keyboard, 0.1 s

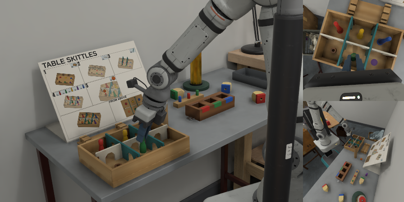R -58 547 1063, -31 93 19, 51 -1 86, 13. Camera 641, -2 38 93, 100 5 0

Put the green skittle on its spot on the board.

> f5 x13
